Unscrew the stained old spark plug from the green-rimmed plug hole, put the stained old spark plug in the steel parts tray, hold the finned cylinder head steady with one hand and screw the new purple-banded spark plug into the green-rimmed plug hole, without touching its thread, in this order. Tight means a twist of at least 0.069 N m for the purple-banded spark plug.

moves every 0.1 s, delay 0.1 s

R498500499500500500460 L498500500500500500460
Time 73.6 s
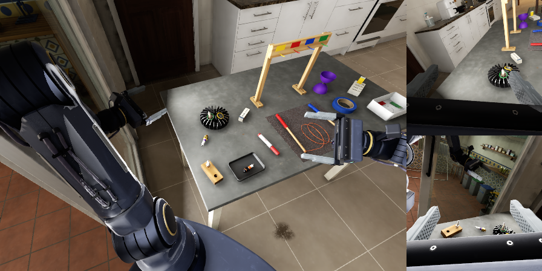C551 R569603336403507525520460589110e608557256 L455615387561518577569535437110e439539304

R497503503499501499460 L502503502503501505460
R494507508498502499460 L509506506509503512460
R490512514496504498500 L518512511516506522500
R486517519495505498500 L525516517522508532460
R484521523494506497460 L530519520527510539460
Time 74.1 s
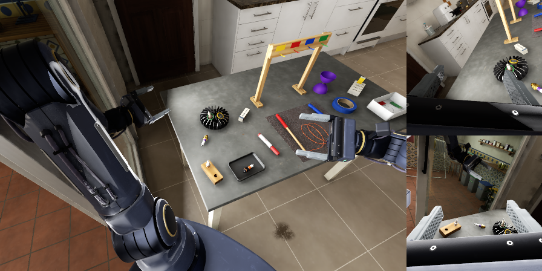C551 R566607342405510529524464590085e607558259 L462619392561520577550565443078e439541308

R483524525493507497460 L533521521529512542460
R483524526493508497460 L532520519529513543460
R483523526493508497460 L529519518528513543467
R484523526493508497467 L526518516526515543500
R484524526493508497500 L523517514525516543500
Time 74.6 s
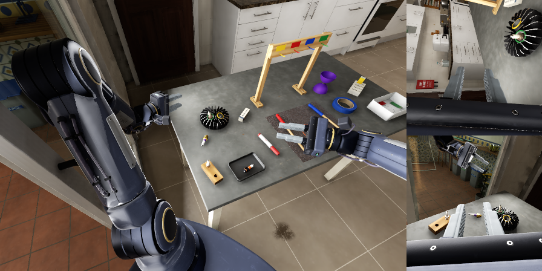C552 R558620355410519539534474590013e605562268 L478629402560530574473595484026e443544318

R483524526493508497500 L519516512524518543500
R483524526493508497500 L516514510522519542500
R483523526494509498500 L514514508520521542500
R484523526494509498500 L512512507519523542500
R484523525494509498500 L510512506517525541500
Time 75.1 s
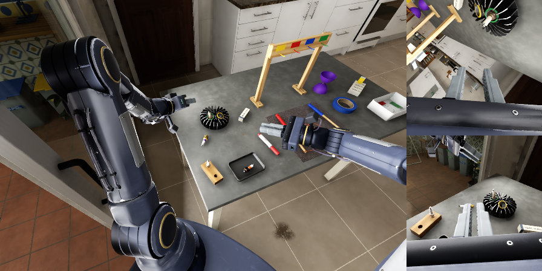C552 R551631368417527548545482588008e601565276 L487636407557545568421554530026e448545322

R483524526494509498500 L509512505516526540500
R484524526494509498500 L508512504516528538500
R484524526494509498500 L508511504515530537500
R484523526494509498500 L508511505514532535500
R484523525494509499500 L509511505513533534500
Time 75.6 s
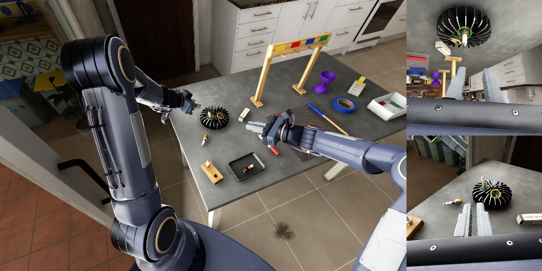C552 R543644381426535557557490581008e595572287 L492642410550566557436483575026e455545324

R484524525494509499500 L508511505512535533500
R484524525495510499500 L509511504511537532500e533507512
R484523526495510499500 L508512503510539530500e534509513
R485523525495509499500 L508511503508540529500e531511513
R485521523496509499500 L508511504507542527500e528514514
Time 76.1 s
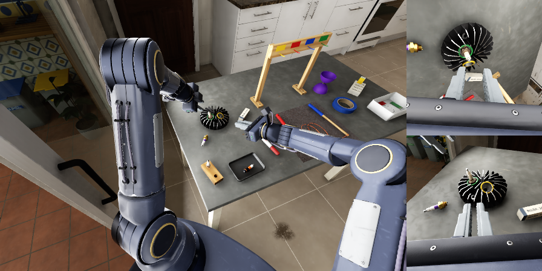C552 R535656395436543564570497572008e586580297 L497647413539582541515450585026e467547328

R488518519497508499500 L508511504506542525500
R490514515497506499500 L508511503506543523500
R493509510498504499500 L507510503504542521500
R496505505 L505508503502534515500
R497502501500501500500 L503505502501524510500e502513513
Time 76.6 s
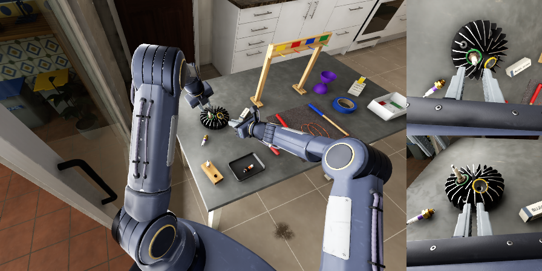C552 R530664403443547568577500564008e578587303 L502652415526593524585466540026e477553334

L501503501501514506500e498509509
hold
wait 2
R499500499
hold
L498500499
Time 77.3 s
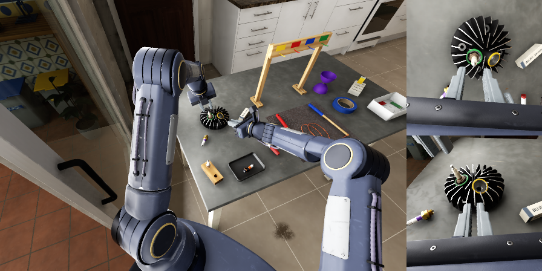C552 R530664404444547568577500564008e577588303 L503654416523595520593472525026e476556337

R498500498 L497500499
L497500499
hold
hold
R495512504 L502511502500500500495
R492523508 L505522504e502517515
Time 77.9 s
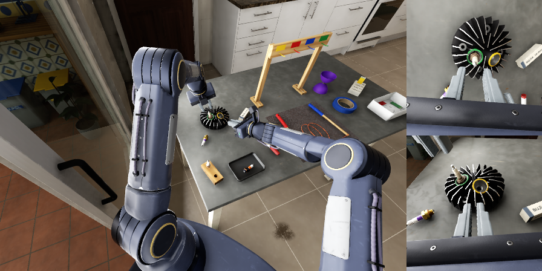C552 R530664404444547568577500564008e577589304 L503654416523595521593472525026e476557338

R490527509 L506527506e499521518
R491522509 L505524506e499520517
R492515508 L505520504
R492509508 L503518502
R492506507 L501512501
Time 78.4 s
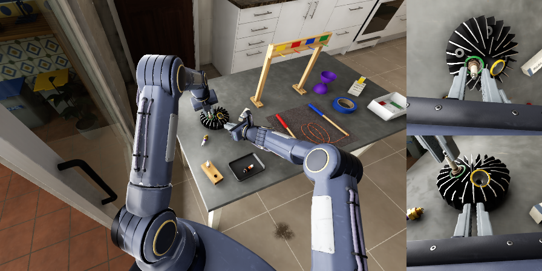C552 R526675408443547568577500564008e572599307 L506665418523595520593472525021e475563343

R492505506500500500492 L500505501500500500479
R495504504 L499501500
hold
hold
hold
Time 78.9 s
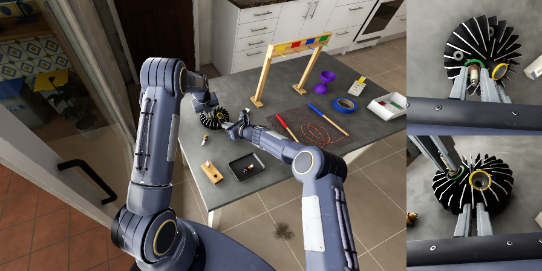C552 R523677411443547568577500564003e568603309 L507668419523595520593472525011e476566345

hold
L499500499499496499500
L499500499494476495500
L499500499489455490500
L499500499486442487500
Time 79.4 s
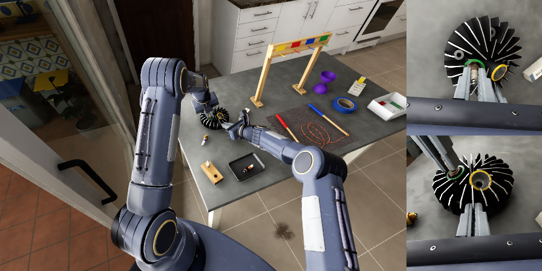C552 R523677411443547568577500564003e568603309 L507668419523595520588471537010e477565345

L499500499485440487500e524505498
L498500500485441488500
L498500500485441488500
L498500499485440487500
L499500499485440487500
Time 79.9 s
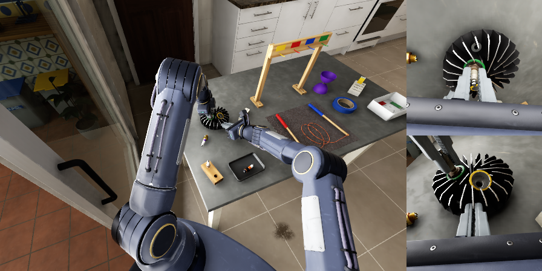C552 R523677412443547568577500564003e568603309 L507668419524595520504478598011e485566343

L499500499485440488500e524510498
L499500499485440487500
L499500499485441487500
L498500499485441487500e521512500
L499500500485440487500
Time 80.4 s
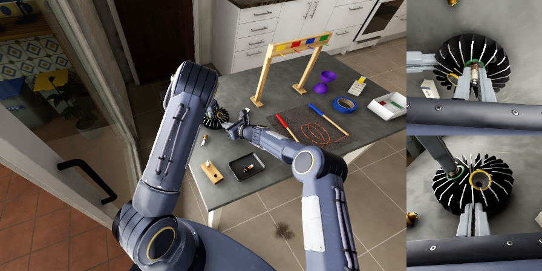C552 R523677411443547568577500564003e568603309 L507668419523595521414510550011e494567341

L499500500485441487500
L498500499485439487500
L498500499485440487500e518513499
L499500499486441487500
L499500499485441487500
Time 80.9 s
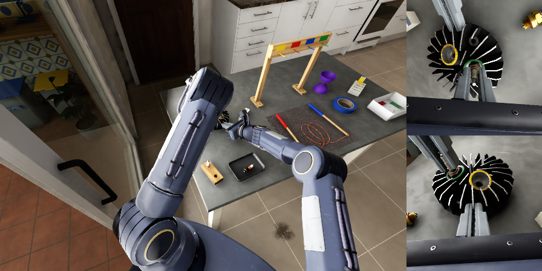C552 R523677411443547568577500564003e568603309 L507668419523595520422531445011e502571340

L499500499485441487500
L498500500485440487500e514515499
L498500500485440487500
L499500499485440488500
L499500500485440488500
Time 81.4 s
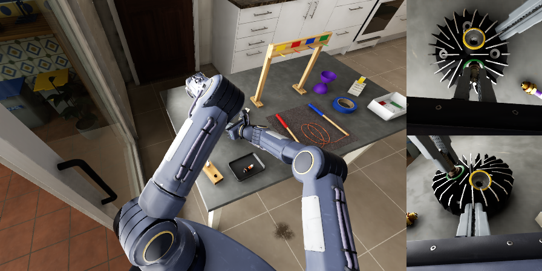C552 R523677412443547568577500564003e568603309 L506668419524595520518516403011e508575339

L499500500485441488500e512514500
L498500499485440487500
L498500499487444488500
L498501499491464492500
L499500499496485496500
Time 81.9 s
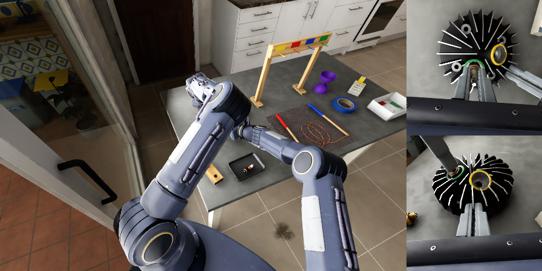C552 R523677411443547568577500564003e568603309 L507668419523595521595482475011e513579338

L499500499499497499500
hold
hold
L499500499500500500511
hold
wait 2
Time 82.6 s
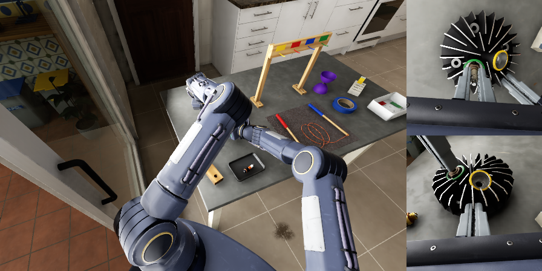C552 R523677411443547568577500564003e568603309 L507668419523595521596481481011e513579338

hold
hold
L498500500501504500500e502507502
L498500500506523504500e500505503
L498501499511543509500
